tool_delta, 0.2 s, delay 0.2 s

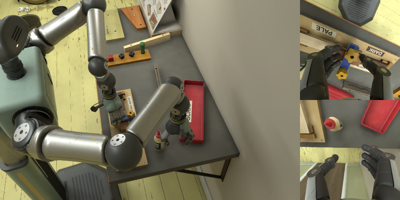R 63 972 610, -1 100 1, 95 1 30, 60, tips 0 -39 145, 23 38 147, 0 38 147, -23 38 147. L -212 1024 783, 0 100 0, -51 0 86, 48, tips 0 34 145, 23 -31 146, 0 -32 147, -23 -31 147. Base. Camera 1132, -4 76 65, 100 5 0

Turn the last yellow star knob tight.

R500500500500500500501t500499500m500500500r500500500 L485474497501500500491t500500500i500500500m500500500r500500500 B500500500
